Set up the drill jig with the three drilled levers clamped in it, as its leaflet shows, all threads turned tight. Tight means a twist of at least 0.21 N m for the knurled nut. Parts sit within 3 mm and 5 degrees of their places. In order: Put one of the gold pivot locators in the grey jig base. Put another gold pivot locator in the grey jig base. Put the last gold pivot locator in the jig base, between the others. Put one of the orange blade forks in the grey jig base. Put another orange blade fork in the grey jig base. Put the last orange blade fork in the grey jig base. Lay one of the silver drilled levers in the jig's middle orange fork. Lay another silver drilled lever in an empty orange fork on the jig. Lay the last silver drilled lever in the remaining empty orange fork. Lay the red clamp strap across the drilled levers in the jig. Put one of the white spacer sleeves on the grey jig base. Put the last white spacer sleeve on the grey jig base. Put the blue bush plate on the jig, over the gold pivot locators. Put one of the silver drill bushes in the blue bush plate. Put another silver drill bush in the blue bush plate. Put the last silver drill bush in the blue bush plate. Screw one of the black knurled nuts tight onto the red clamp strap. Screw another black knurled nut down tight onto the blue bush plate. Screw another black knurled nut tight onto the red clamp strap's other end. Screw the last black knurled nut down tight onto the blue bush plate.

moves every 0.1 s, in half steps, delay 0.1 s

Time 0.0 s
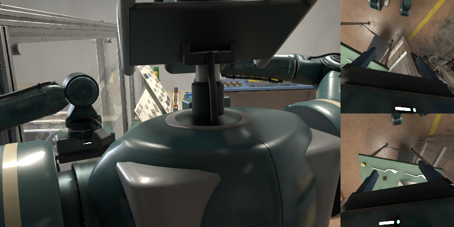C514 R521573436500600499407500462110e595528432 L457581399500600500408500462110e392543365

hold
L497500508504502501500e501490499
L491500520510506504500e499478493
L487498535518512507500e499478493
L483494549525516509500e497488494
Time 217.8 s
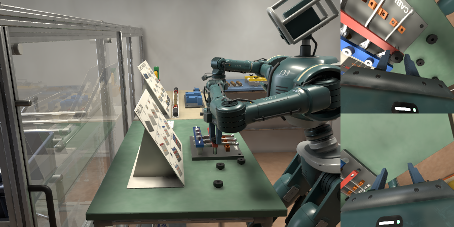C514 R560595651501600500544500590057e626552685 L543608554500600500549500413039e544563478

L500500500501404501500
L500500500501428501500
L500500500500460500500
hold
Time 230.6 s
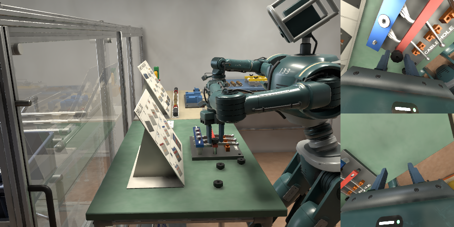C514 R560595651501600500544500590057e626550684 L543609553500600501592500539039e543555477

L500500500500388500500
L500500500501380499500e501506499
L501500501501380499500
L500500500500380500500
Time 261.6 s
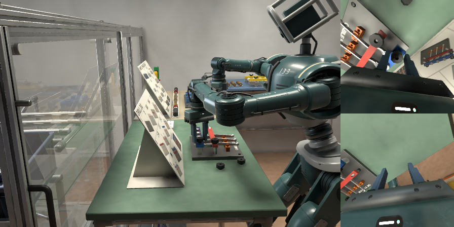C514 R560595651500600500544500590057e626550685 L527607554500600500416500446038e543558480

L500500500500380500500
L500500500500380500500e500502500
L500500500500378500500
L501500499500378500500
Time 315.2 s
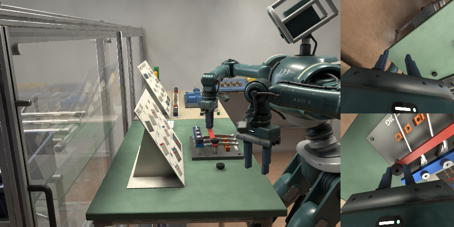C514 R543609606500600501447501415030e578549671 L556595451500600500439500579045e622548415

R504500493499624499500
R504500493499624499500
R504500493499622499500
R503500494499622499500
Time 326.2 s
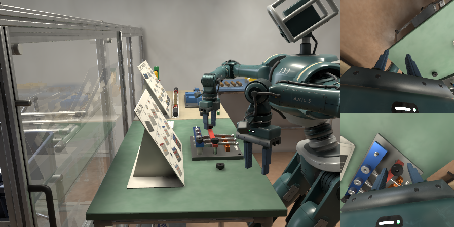C514 R543609606500600500563499578054e578550671 L556595451500600500439499579045e622547415

R500496500
R500494500500496500500
R500488500500484500500
R500480497500470500500
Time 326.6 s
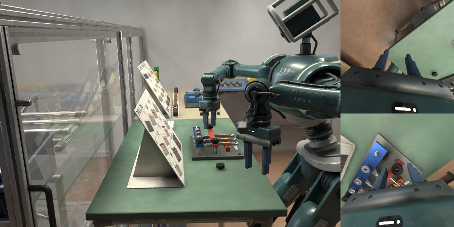C514 R543608606500600500562500579054e578550671 L556595451500600500439499579045e622547415

R500468483500462500500
R501460466500460500500
R500462439500460500500
R499468418500460500500
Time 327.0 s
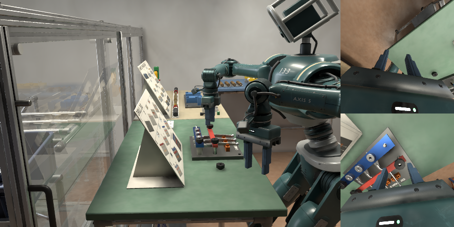C514 R543602602500600500541500591054e576548670 L556595451500600500439499579045e622547415

R499476401500462500500
R501484394500462500500
R502492390500462500500e430486407
R501496388497460500500
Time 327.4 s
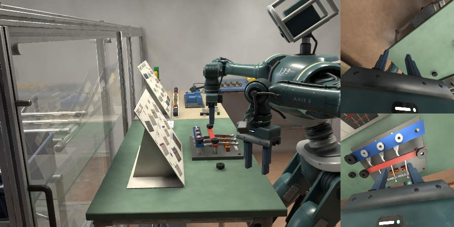C514 R543597583500600501513499599054e561545655 L556595451500600500439499579045e622547415

R501500388497460500500
R501504391499462499500
R501510391500462500500
R501514391499462501500
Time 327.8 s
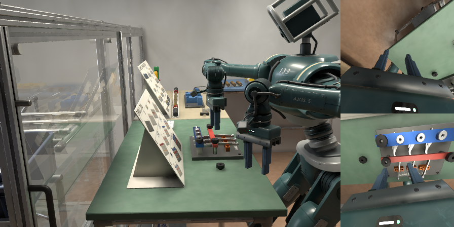C514 R543597557501600501481500598054e547544628 L556595451500600500439500579045e622547415

R501520394499460501500
R499526398499460501500
R499530412497462500500
R499532429497462500500
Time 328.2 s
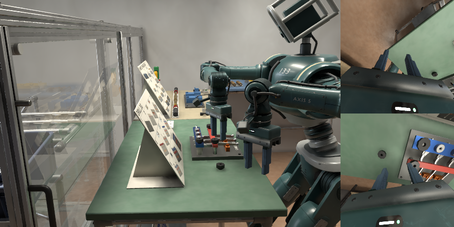C514 R543601537500600501457499590054e544546612 L556595451500600500439500579045e622547415

R498536449499462501500
R499536465499462501500
R500532480499470501500
R500526492500478500500
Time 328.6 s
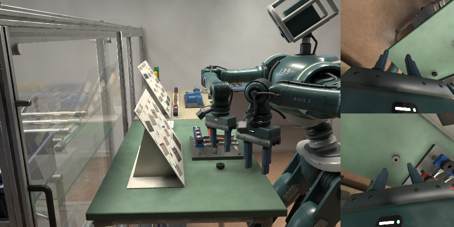C514 R542608526500600500434500575054e544550600 L556595451500600500439499579045e622547415

R499516499500488500500
R500508500
hold
hold
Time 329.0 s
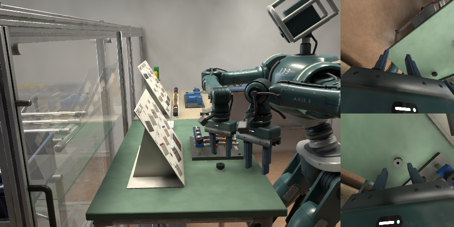C514 R542612524500600500426500567054e544552599 L556595451500600500439499579045e622547415

hold
R499510501
R497522503
R497538503500498500500
R499548501
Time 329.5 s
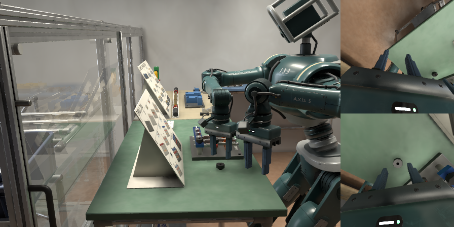C514 R542614525500600500426500568054e544553599 L556595451500600500439499579045e622547415

R500546500
R500534500
R499520499
R500510500
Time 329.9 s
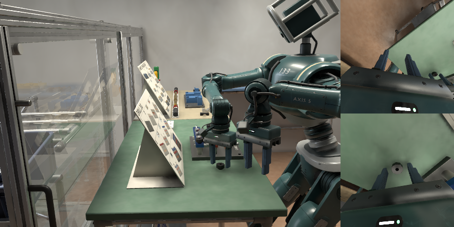C514 R542623525500600500426500567054e545558599 L556595451500600500439499579045e622547415

R500504500
hold
hold
hold
R500500500500500500460
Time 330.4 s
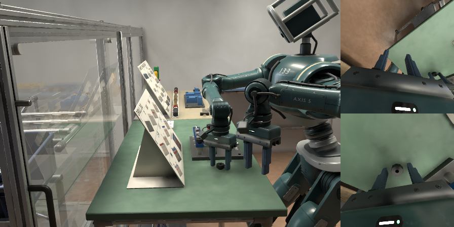C514 R542624525500600500426500567054e545559599 L556595451500600500439499579045e622547415

R500500500500500500460
R500500500500500500460
R500500500500500500460
hold
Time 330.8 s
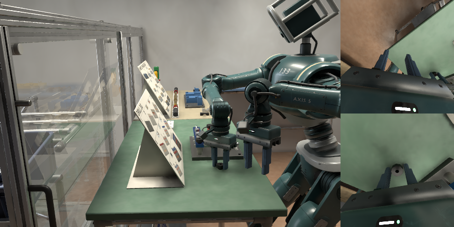C514 R542624525500600500426500567032e545559599 L556595451500600500439499579045e622547415

hold
R500494500500494500500
R499484501500486500500
R499468504500480500500
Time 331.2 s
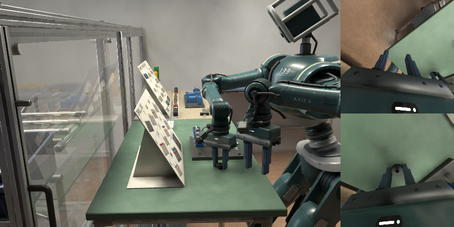C514 R542624525500600500425500566030e545558599 L556595451500600500439499579045e622547415

R498452510500476500500
R495438521500476500500
R492428541500478500500
R488424559500478500500
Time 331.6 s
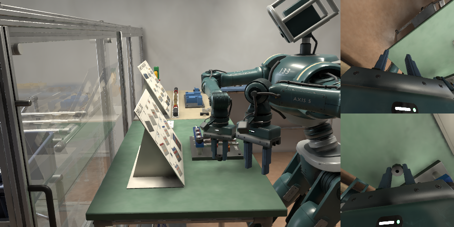C514 R542615527500600500415500553030e544553602 L556595451500600500439499579045e622547415

R486428578500476500500
R484436587500476500500
R483446597500478500500
R481456601503478500500
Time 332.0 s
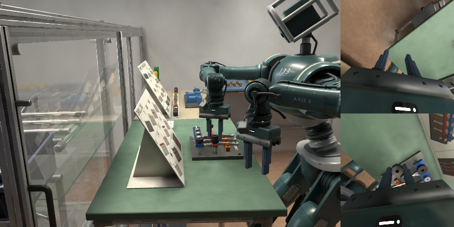C514 R539599542500600499407500538030e545545617 L556595451500600501439499579045e622547415

R481464604503478500500
R480472606501476499500
R478480610500476500500
R479486611500478500500
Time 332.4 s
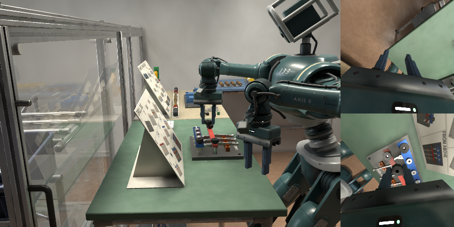C514 R535591564500600500402500522030e550543637 L556595451500600501439499579045e622547415

R479492611503478500500
R480502609503478500500
R480512606501478499500e554506568
R483522594500476500500
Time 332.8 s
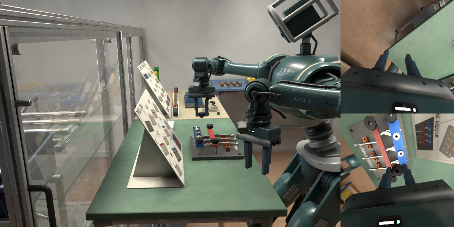C514 R531590587500600500400500506030e561544655 L556595451500600501439499579045e622547415

R484530579501476501500
R489538558501478501500
R494542537501478499500
R497538520500480500500
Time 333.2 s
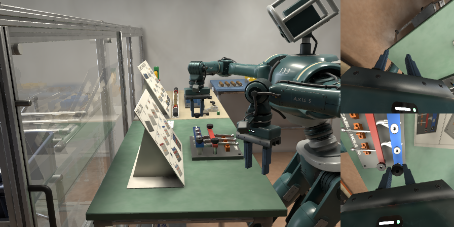C514 R528596604500600500401500489030e570547665 L556595451500600501439499579045e622547415

R498532507500484500500
R500522500500490500500
R499512499
R500506500
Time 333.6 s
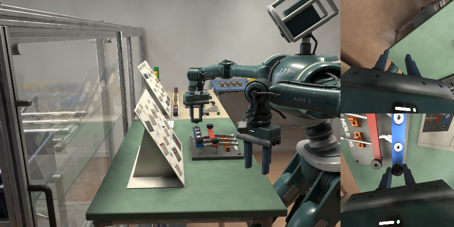C514 R528602606501600500403501477030e572550667 L556595451500600500439499579045e622547415

hold
hold
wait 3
R499502499
R499506499
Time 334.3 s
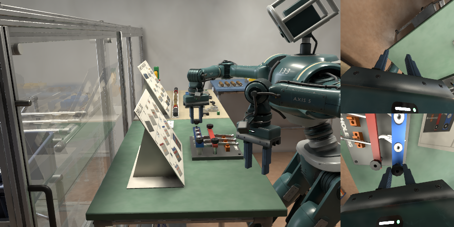C514 R528603606501600500403501477030e572550667 L556595451500600500439499579045e622547415

R500510497
R501512499
R500512500
R500510500
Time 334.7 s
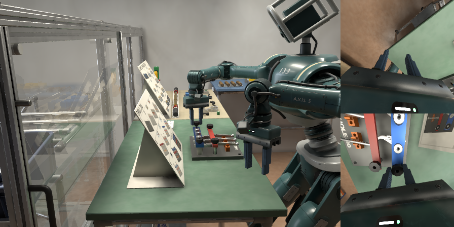C514 R528605606501600500403501477030e572551666 L556595451500600500439499579045e622547415

R500508500
R500508500
hold
hold
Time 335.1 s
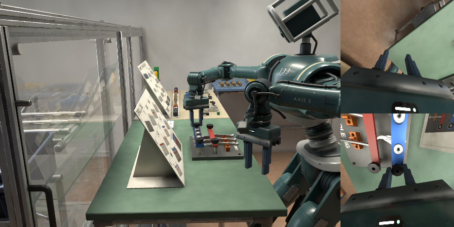C514 R528607606501600500403501477030e572552666 L556595451500600500439499579045e622547415

R500502500500528500500
R500502500500558500500
R500502500500586500500
R500504500500602500500e499496499
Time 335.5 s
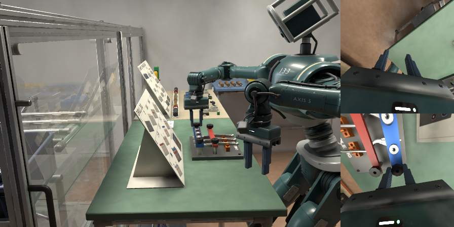C514 R528607606501600500400501504030e572552666 L556595451500600500439499579045e622547415

R500504500501610499500
R500504500501612499500
R500504500501612499500
R500504500501612499500
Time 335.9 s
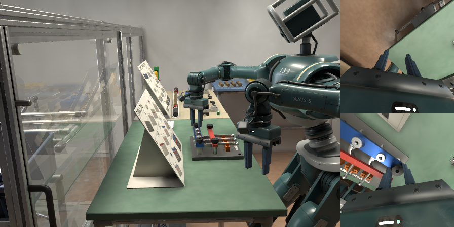C514 R527607606501600500433500574030e572552666 L556595451500600500439499579045e622547415

R501504499501610499500
R501504499500610500500e500498500
R501504499500612500500
R501504499500612500500
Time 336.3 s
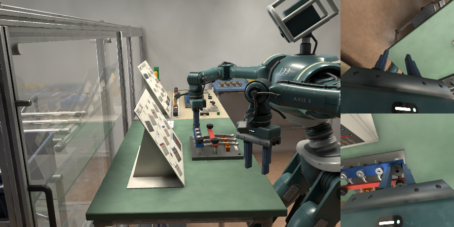C514 R527607606501600500506500600030e572552666 L556595451500600500439499579045e622547415

R501504499499612499500
R500504497499612499500
R500504497500612497500e497500497
R500504497500612500500 Le500502500
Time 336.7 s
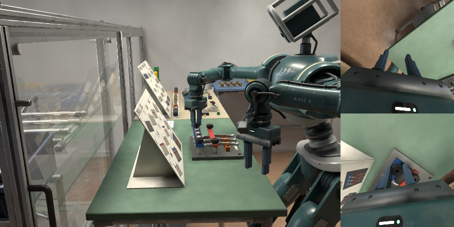C514 R528607606501600500577499564030e572553666 L556595451500600500439499579045e622547415

R500504497500612500500e497500497
R500504497499608499500
R500504497499590499500
R500504497499568499500
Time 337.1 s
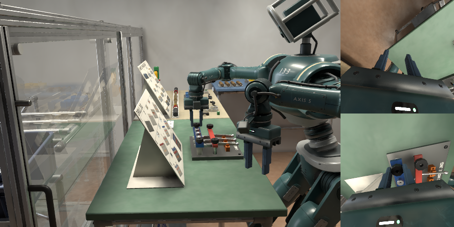C514 R528607606501600500600499492030e572553666 L556595451500600500439499579045e622547415

R500504497500538500500
R500502497500514500500
hold
R499502496499500499500
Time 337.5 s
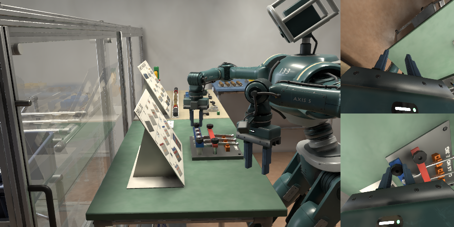C514 R528607606500600500595500468030e572553666 L556595451500600500439499579045e622547415

hold
hold
R500500500500500500500
hold
hold
hold
R499500499500500500510
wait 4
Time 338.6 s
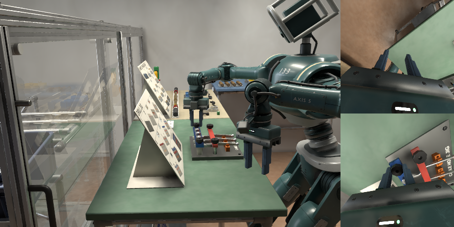C514 R528607606500600500594500467030e572553666 L556595451500600500439499579045e622547415

hold
hold
hold
R501500501500498500500
R500502500499474499500
